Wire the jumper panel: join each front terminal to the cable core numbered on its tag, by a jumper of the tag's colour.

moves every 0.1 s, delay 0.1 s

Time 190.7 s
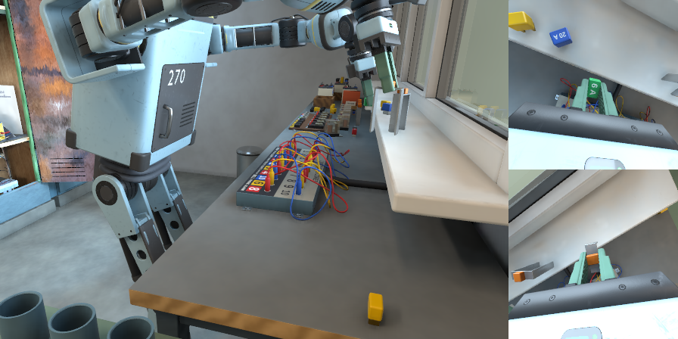C518 R568515425529594481444500417020e484472404 L583535507529596497489500401019e534483578

R473515499 L487525505
R486523499 L496532501
R495530499 L501535500
R499532500e500512497 L501534500500500501500
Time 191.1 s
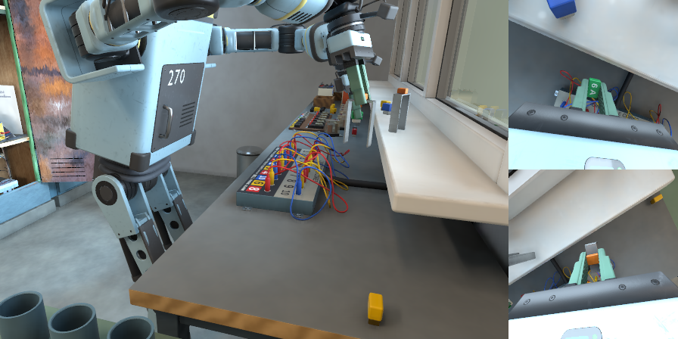C518 R557523424528594481444500417020e477475394 L578547509528596497490500401019e534488584

R500533500e501511498 L500533500
R499533500 L500534500e500514497
R499533500 L500535501
R500531501 L501532500500500499500
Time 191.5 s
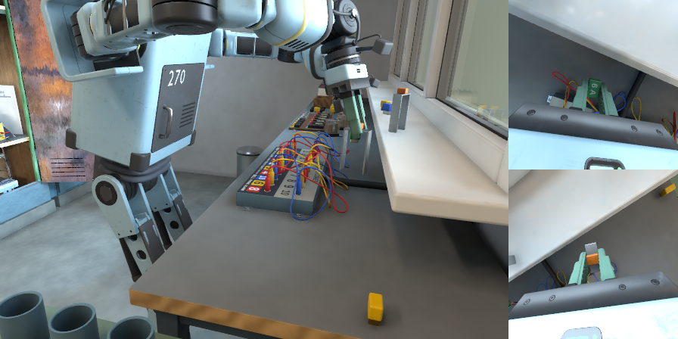C518 R557537424528594481444500417020e477480393 L578562509527596497490500401019e535495583

R500533501 L500535500
R500533500 L501533500
R500532500 L500528500
R500531500 L500523500
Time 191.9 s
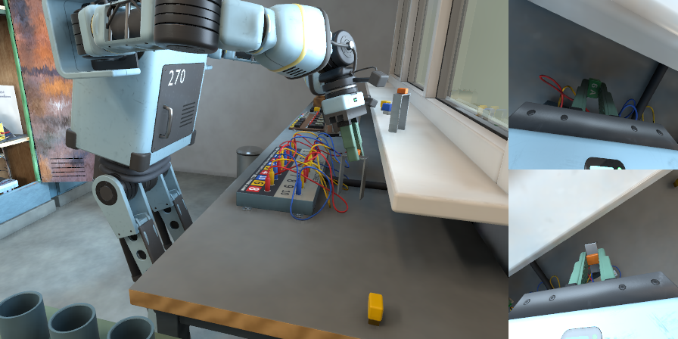C518 R557551424528594481444500417020e478487393 L578576509528596497490500401019e534503581

R500526500 L500516500e499505496
R499521500 L500511501
R500514500 L501506500
R499511500 L499506500
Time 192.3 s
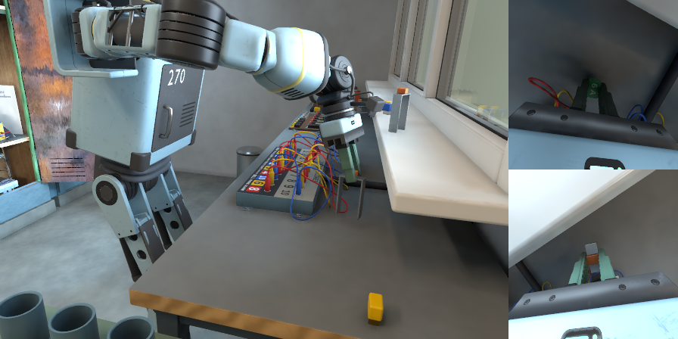C518 R557562424528594481444500417020e479493394 L578582509528596497490500401019e533506580

R500506500e501500500 L500502500
R500504500e501498500
hold
hold
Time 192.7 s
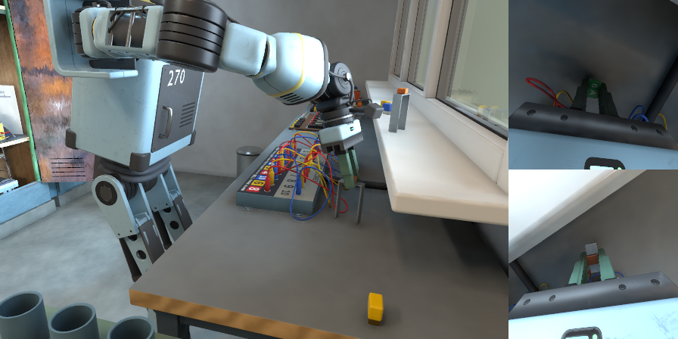C518 R557564424528594481444500417020e479494394 L578583509528596497490500401019e533507579

R500501500500500500490 L500501500500500500490
R500501500500500500512 L500501500500500500512
hold
hold
hold
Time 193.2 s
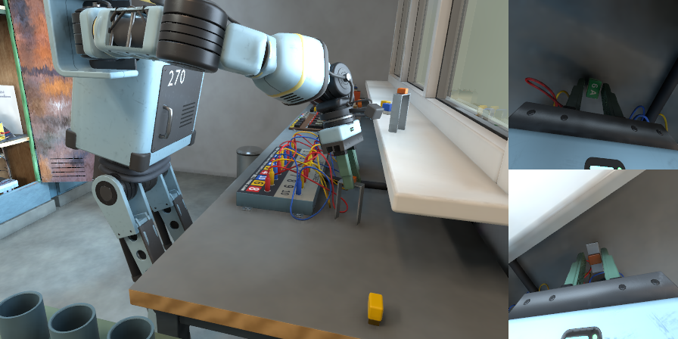C518 R557565424528594481444500417032e479494394 L578583509528596497490500401031e533507579

hold
hold
R500499500 L500499500
R499496501 L499496500
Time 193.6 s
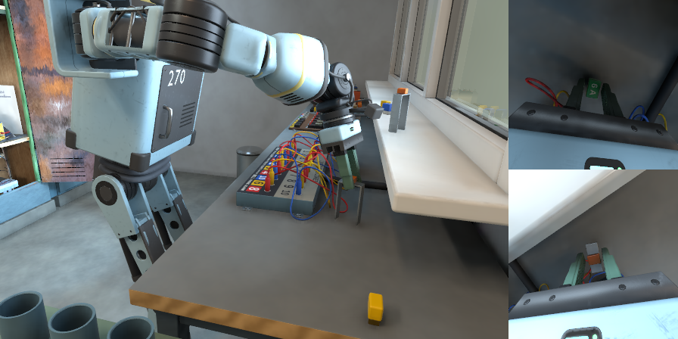C518 R557564424528594481444500417032e479494394 L578583509528596497490500401031e533507579

R498491502 L498491500
R496484503 L496484501
R495478503 L495479501
R495477503 L495479500
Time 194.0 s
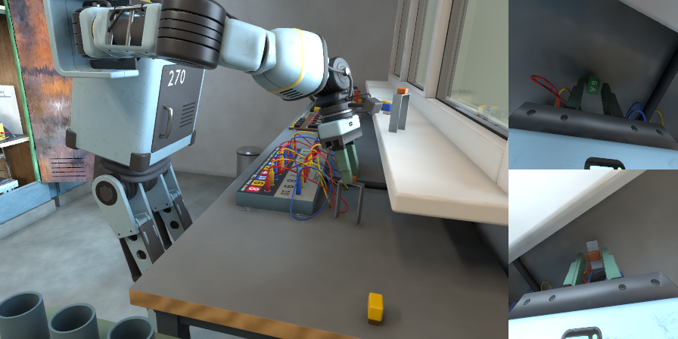C518 R556561425528594481444500417032e478492393 L577579509528596497489500401031e534505581

R496480503 L495481500
R497479502500501500500 L496480500500503501500e501487505
R497473501499501499500 L497476500500507500500e501484507
R496463501498502498500 L496467501500511499500e500481512
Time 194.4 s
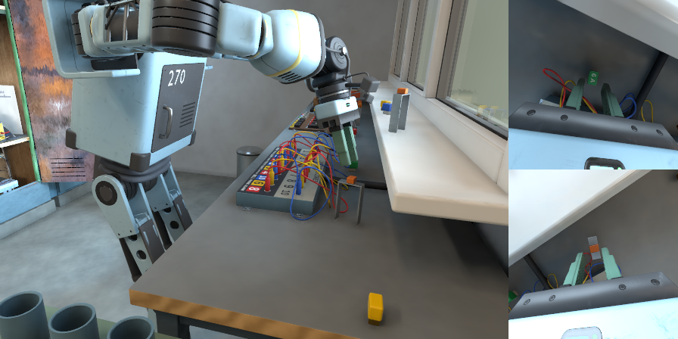C518 R554551426528594481444500417032e477488392 L575570510528596496488500401031e534500583

R495455501498502498500e495476499 L495459501499515499500e499480515
R495449501498502498500e495473500 L495453501499517499500e498478516
R497449502498503498500e496475502 L495452501499518499500e497478516
R501456508498503498500e502479507 L498455503499518499500e496480515
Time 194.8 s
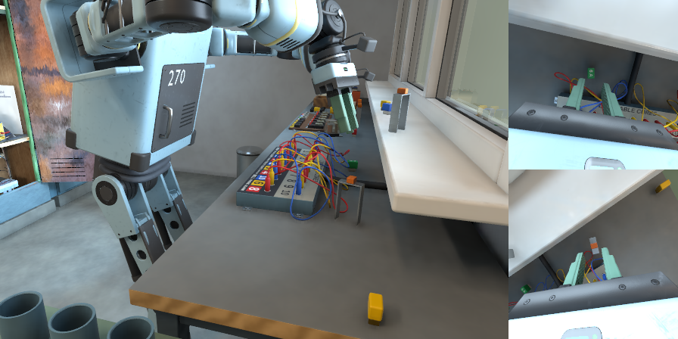C518 R552532427531592477442500419032e475478391 L574553510528595489468499405031e534491589

R508463515498502497500 L504459507499518498500
R517475525498502498500 L515469514499518499500
R526485534498502498500 L526478521499518499500
R531489539497503497500 L534484525499518498500
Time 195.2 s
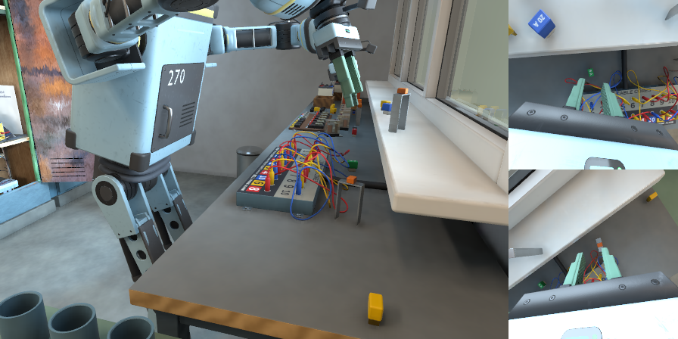C518 R555516433533591474439500421032e479471397 L576536513526595481443499418031e532485596

R532490541497503497500e528492545 L537486527499518498500
R531491541498502497500e526493548 L537488527499518498500
R531491541498502497500e523496550 L536491524499518498510
R531492540498502497500e521500553 L531499513499517498500
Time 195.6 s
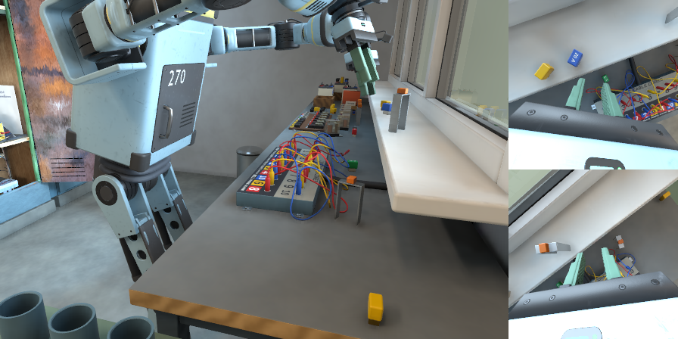C518 R569512450535588469436499424032e491468417 L591529525522594473424499436031e531485600

R531495537498502497540e517503554 L525507502499516498500
R530501525498502497540 L517510494500512498500
R526508512498502497539 L509511491500508499500
R519513501 L503507493500504499500
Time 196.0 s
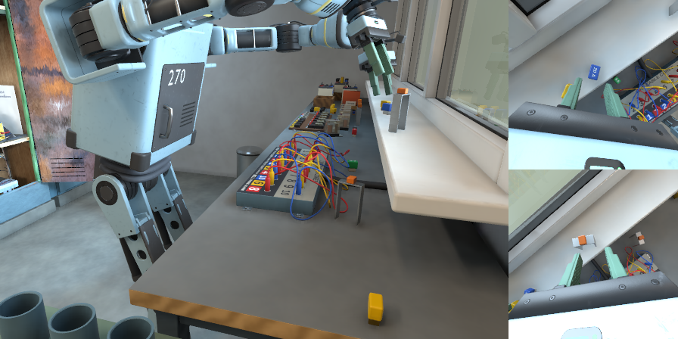C518 R582510466537586466433499426050e499469440 L602531527517593467411500454041e532487594

R513511495499501498500
R506507495
hold
hold
